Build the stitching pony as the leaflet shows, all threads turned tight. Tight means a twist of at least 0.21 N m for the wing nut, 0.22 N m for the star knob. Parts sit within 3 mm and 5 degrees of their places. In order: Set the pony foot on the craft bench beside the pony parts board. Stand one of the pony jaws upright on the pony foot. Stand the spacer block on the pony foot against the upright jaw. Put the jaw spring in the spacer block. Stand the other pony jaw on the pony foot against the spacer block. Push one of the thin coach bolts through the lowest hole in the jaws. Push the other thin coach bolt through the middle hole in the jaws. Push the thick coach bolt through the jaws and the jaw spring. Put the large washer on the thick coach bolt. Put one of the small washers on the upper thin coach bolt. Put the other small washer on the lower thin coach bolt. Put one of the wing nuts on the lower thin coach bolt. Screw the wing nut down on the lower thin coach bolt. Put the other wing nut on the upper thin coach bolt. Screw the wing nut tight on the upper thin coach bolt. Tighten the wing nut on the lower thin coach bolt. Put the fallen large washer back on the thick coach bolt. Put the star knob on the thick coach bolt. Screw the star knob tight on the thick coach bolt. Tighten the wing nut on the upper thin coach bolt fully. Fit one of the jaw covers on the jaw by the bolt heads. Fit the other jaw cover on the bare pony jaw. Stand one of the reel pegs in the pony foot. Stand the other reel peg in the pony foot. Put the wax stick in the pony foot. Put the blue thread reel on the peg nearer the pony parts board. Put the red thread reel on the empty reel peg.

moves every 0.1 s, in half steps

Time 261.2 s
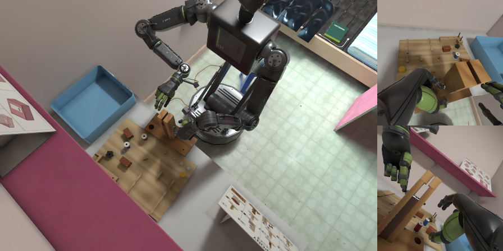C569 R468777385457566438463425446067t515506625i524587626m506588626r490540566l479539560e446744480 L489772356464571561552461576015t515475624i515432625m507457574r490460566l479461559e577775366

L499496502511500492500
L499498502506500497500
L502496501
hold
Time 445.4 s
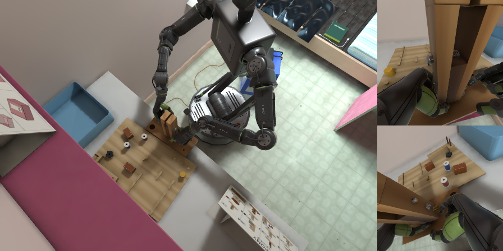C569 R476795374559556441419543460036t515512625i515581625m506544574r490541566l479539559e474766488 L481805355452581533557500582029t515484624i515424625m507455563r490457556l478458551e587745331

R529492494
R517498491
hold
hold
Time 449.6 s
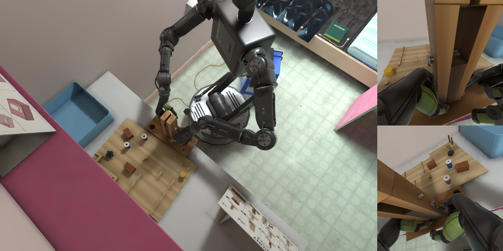C569 R479795373559556442419543460037t515511625i515581625m506544574r490541566l479539559e475766487 L481805355452581533557500582029t515484624i515424625m507455563r490457556l478458551e587745331

R500498500
R496494496
R493490491
R491490489
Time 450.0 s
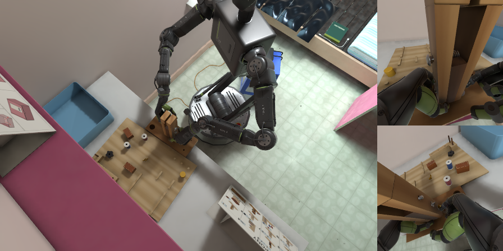C569 R478795372559556442419543460036t515511625i514580625m506544574r490541566l479539559e475766486 L481805355452581533557500582029t515484624i515424625m507455563r490457556l478458551e587745331

R493492489i501502500
R495494494i501503500
Ri501504500
R500496500
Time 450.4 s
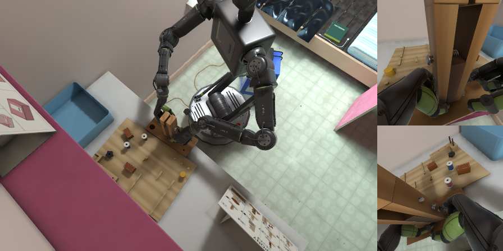C569 R477794370559556442419543460036t515511625i514579625m506544574r490541566l479539559e475765484 L481805355452581533556500583029t515484624i515424625m507455563r490457556l478458551e587745331

Ri501505500
hold
R498498498i502505500
R495498492
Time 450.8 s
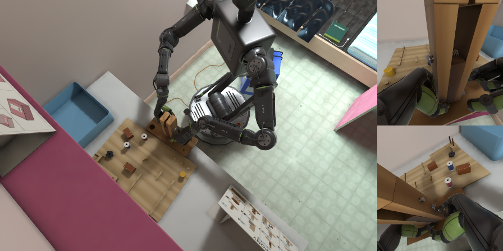C569 R477794370559556442419543460036t515511625i515580625m506544574r490541566l479539559e475765484 L481805355452581533556500583029t515483624i515424625m507455563r490457556l478458551e587745331

R491502489i501505500
R491506489
R493512491i500506501
R495516494
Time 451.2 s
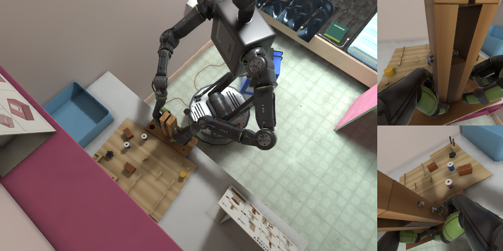C569 R475796367559556441419543460035t515511625i516577625m506544574r490541566l479539559e475764482 L481805355452581533556500583029t515483624i515424625m507455563r490457556l478458551e587745331

R498516496i500510501
R502514498i500513500
Ri499516500
Ri499518500
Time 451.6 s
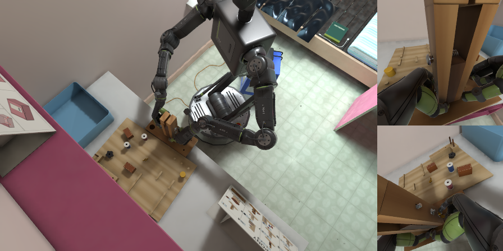C569 R474797367558556441419542460033t515512625i517574625m506544574r490541566l479539559e476765481 L481805355452581533556500583029t515483624i515423625m507455563r490457556l478458551e587745331

Ri498520500
Ri498521500
Ri498522500
Ri498523499
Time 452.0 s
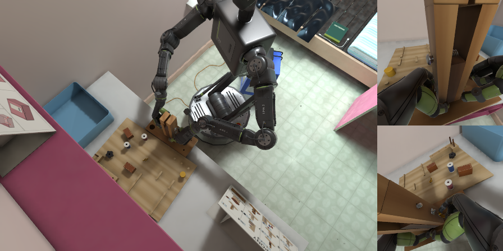C569 R474797367558556441419542459033t515512625i516575625m506544574r490541566l479539559e476765481 L481805355452581533556500583029t515483624i515423625m507455563r490457556l478458551e587745331

Ri498524499
Ri499525498 Lt499490499
Ri499526498
Ri499527498
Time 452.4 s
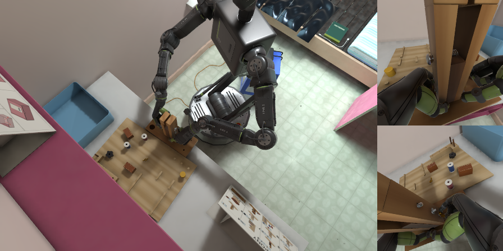C569 R474796367558556441419542459034t515512625i515577625m506544574r490541566l479539559e476765481 L482805355452581533556500583029t515483624i515423625m507455563r490457556l478458551e587745331

hold
Ri499528497 Lt500484497i503520496m500500501r500500501l501500501
Ri499528497 Lt501471493i504532491m500501502
Ri499529496 L500502502t502462488i505540485m500501501
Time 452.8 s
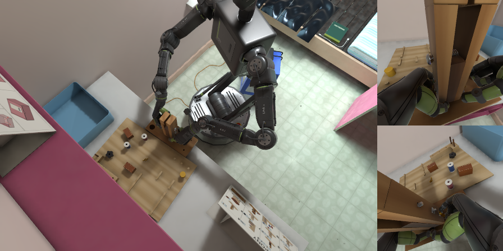C569 R475796367558556441419542459035t515512625i515578625m506544574r490541566l479539559e476765481 L482805355452581533556500583028t515482624i515423625m507455563r490457556l479458551e587745331

Ri499529496 L500504502
Ri499530496 L500504502i505541484m500500499r499500499
Lm500499499
Ri500529496 Lt500463487l500500499
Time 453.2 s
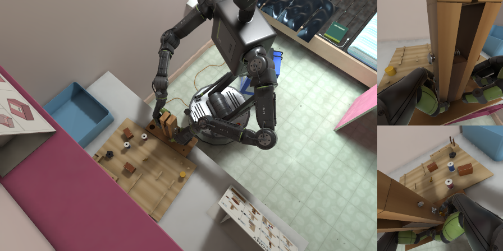C569 R475796367558556441419542459036t515512625i515580625m506544574r490541566l479539559e476765481 L482805355452581533556500583027t516481624i516423625m507455563r490457556l479458551e587746331

hold
Ri500501500 L500504502
Ri500480504
Ri500476504
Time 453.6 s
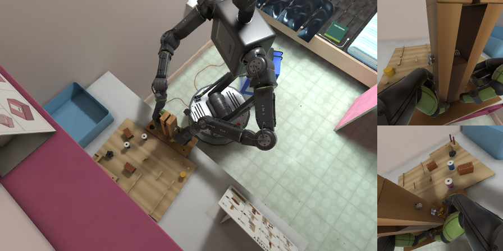C569 R474798366559556441419543460046t515511625i514599624m506544574r490541566l479539559e476765481 L481805355452581533557500582028t515482624i515424625m507455563r489457556l478458551e587745331

Lt503461487i505539485
R502498504i501491500 L500506500
R506502504i501491500 L496510496
R509508509i500491500 L495512494
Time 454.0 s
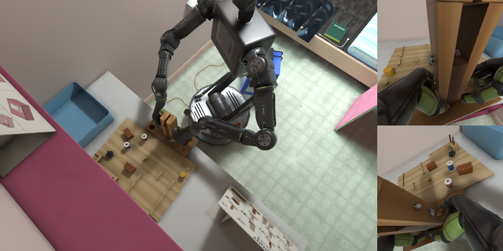C569 R474798367559556441419543460040t515511625i515588625m506544574r490541566l479539559e476765481 L481805355452581534557500582028t516483624i516425625m507455563r489457556l478458551e587745331

R509510511i500489500 L495512494
R509512509i500488499
R511512509i500485499 L496510498
R505508508
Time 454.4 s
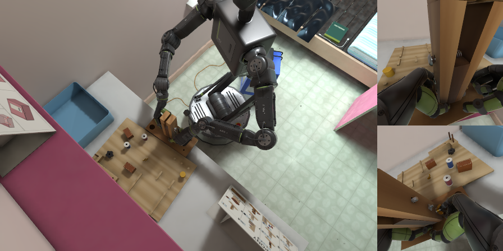C569 R476801369559556441419543460036t515511625i515579625m506544574r490541566l479539559e477767483 L481806354452581534557500582029t516485624i517427624m507455563r489457556l478458551e587745331

hold
Ri500498500
Ri500501501
Ri500502501
Ri500503501
Ri500503500
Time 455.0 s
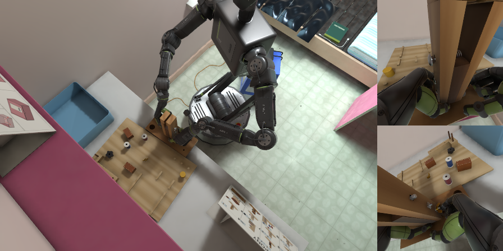C569 R477802369559556441419543460035t515512625i515578626m506544574r490541566l479539559e477768483 L481806354452581534557500582029t516485624i517427624m507455563r489457556l478458551e587745331

R496500500i500504500
hold
hold
hold
R501498506 L496518498
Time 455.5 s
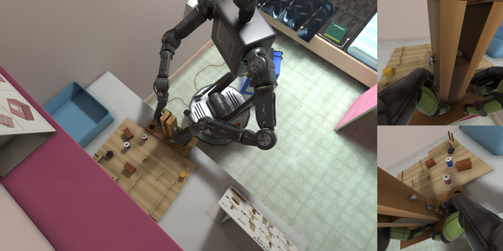C569 R476802369559556441419543460036t515512625i515581626m506544574r490541566l479539559e477767483 L481806354452581534557500582029t516485624i517427624m507455563r489457556l478458551e587745331

R507496513 L496524498
R509496515 Lt503457487i504536487
R507496513
R501498508
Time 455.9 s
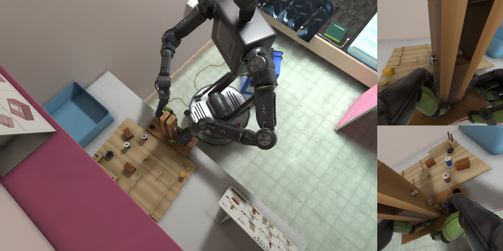C569 R478801372559556441419542460036t515512625i515581626m506544574r490541566l479539559e477768486 L481806354451580534558500582029t516485624i514428624m507455563r489457556l478458551e587746331

hold
R498502500
hold
hold
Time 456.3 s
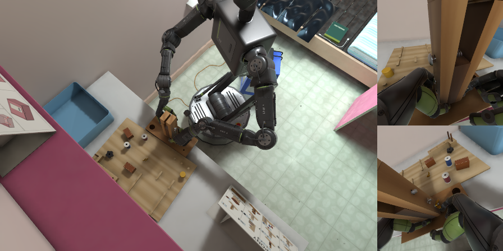C569 R478801372559556441419543460036t515512625i515581626m506544574r490541566l479539559e477769486 L481806354451580534558500582030t516486624i514428624m507455563r489457556l478458551e587746331

hold
hold
R496500500
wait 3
R498496502 L500526502
R500490502 L502532504
R498486504 L503536506
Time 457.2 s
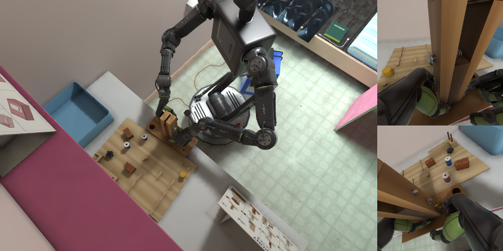C569 R479800372559556441419543460037t515512625i515582626m506544574r490541566l479539559e477768486 L481806354451580534558501582029t516486624i514428624m507455563r489457556l478458551e587746331

R498484504e492490503 L503538506
R500484504e492490503 L503540506
R500484502
hold
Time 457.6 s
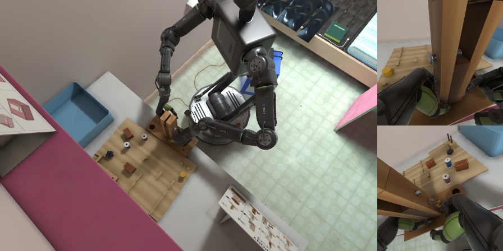C569 R479797373559556442419543460038t515512625i514584625m506544574r490541566l479539559e476767487 L481806354450580534558501581029t517485624i514428624m507455563r489457556l478458551e587746331

R498494500i502496500
hold
Ri502496500
hold
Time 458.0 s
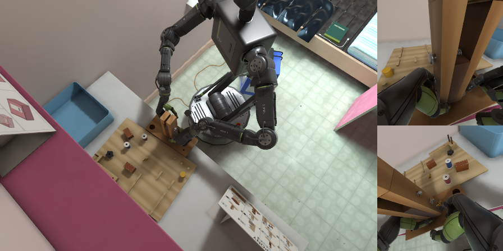C569 R479796373559556441419543460036t515511625i515580625m506544574r490541566l479539559e475767487 L481806354450580534558501581029t517485624i514427624m507455563r489457556l478458551e587746331

R496502498 L503538508
R493498493 L505536510
R491494491i500501500 L507534513
R489490489i501503500 L509530515
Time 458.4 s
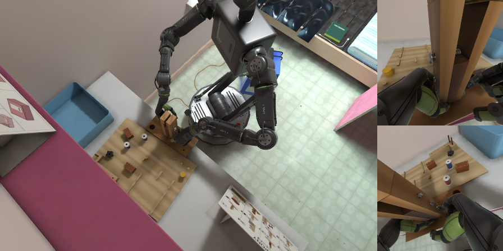C569 R478795372559556442419543460034t515511625i515577625m506544574r490541566l479539559e475766487 L481806355450580533558502582028t517483624i514425625m507455563r489457556l478458551e587746331

R491490489i501505500 L509528515
Ri501506501
R496496496i501508501
Ri501508501
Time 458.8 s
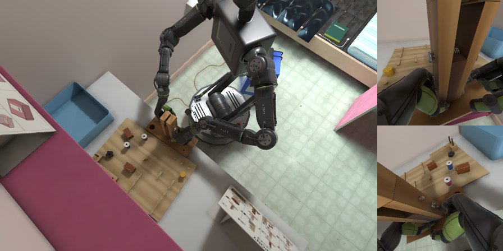C569 R478794371559556442419543460035t515512625i515578626m506544574r490541566l479539559e475765485 L482806355450580533557502582027t516481624i514423625m507455563r489457556l478458551e588746331

Ri501508500 L505528510
Ri501509500
hold
R493500493i501509500 L505522510
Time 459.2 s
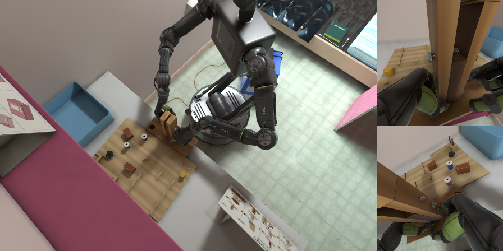C569 R478794371559556442419543460035t515512625i515579626m506544574r490541566l479539559e475765485 L482806355450580533557502582027t516480624i513422625m507455563r489457556l478458551e588746331

R489500489i501510500 L507518511
R487502489 L507514511
R489502491 L505510510
R493500493i501512500
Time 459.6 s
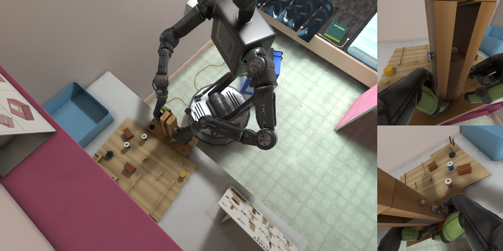C569 R476795369559556442419543460035t515512625i515578626m506544574r490541566l479539559e475765483 L482806356451581532557501582026t516478624i513420625m507455563r489457556l478458551e588746331

Ri500513499
Ri501514499
Ri501515499
hold
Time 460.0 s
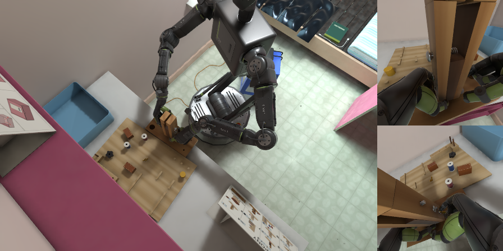C569 R476794368559556442419543460036t515512625i515580625m506544574r490541566l479539559e475764483 L482806356451581532557502582026t516478624i513420625m507455563r489457556l478458551e588746331

R494502499i501515500
R492508495 L504510504
R491512493i500513499
R491514493
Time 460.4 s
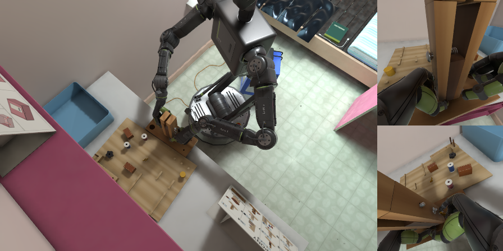C569 R475795368559556441419542459035t515512625i516578625m506544574r490541566l479539559e475764482 L482806356451581532557501582026t516478624i513420625m507455563r489457556l478458551e588746331

R493516491i500516499 L502512504
Ri499518500
R496510498i499520500
Ri500521500
Ri500522499
R496514498i500523499
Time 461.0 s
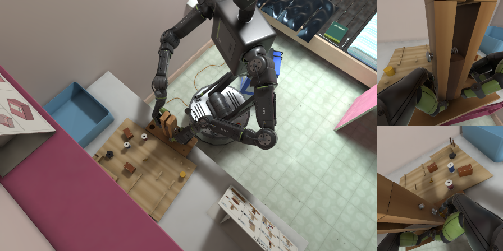C569 R474795367558556441419542459034t515512625i515576625m506544574r490541566l479539559e476764481 L482806356451581532557501582026t516478624i513420625m507455563r489457556l478458551e587746331

R496518496i500524498 L500510500
R496524496i500526498
R498528496i500527498 L500510500
R498528496i499529497
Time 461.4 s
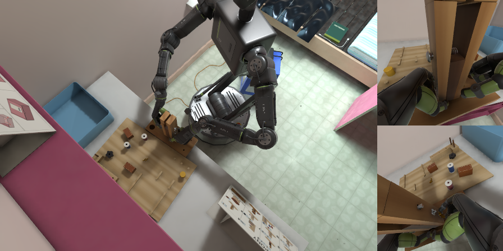C569 R474796367558555440419541459033t515512625i516575625m506544574r490541566l479539559e476765481 L482806356451581532557501582026t515478624i513420625m507455563r489457556l478458551e587746331

Ri499531497
Ri498533497
R500524498i498534497
Ri497536496
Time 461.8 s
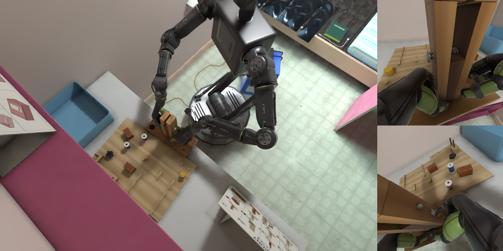C569 R474796367558555440419541459033t515512625i517575625m506544574r490541566l479539559e476765481 L482806356451581533557501582026t515478624i513420625m507455563r489457556l478458551e587746331

R500520498i497537495 L498508498
R500514498 L498502498
R500506500i497537494 L498498498e496490496
R500500502 L498498498
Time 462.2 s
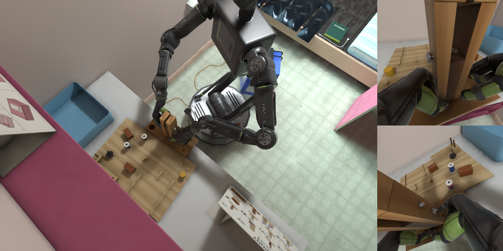C569 R475795367558555441419541459036t515512625i515581625m506544574r490541566l479539559e476765481 L482805355452581533557501582026t515478624i513420625m507455563r489457556l478458551e587745331

R494498505i497533493
R481502512
R477508516i498522494 Lt505465487
R491498509i501481505
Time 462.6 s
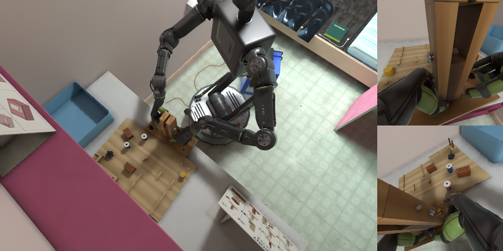C569 R472795368559556441419543460052t515511625i512612619m506544574r490541566l479539559e475764483 L481805355452581533557500582026t515479624i513421625m507455563r489457556l478458551e587745331

Ri502472506
Ri502474505 Lt505463486i507541486
R502498504
Ri501495500
